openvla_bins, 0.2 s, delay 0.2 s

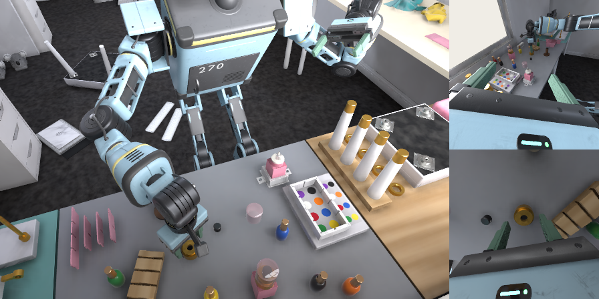R -91 237 706, 2 66 75, -68 56 -48, 61. L 312 -277 789, -58 76 -30, -68 -24 69, 110. Base. Camera 737, -2 -66 -75

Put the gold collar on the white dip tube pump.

129 134 135 128 128 128 140 128 128 128 128 128 128 255 128 128 128
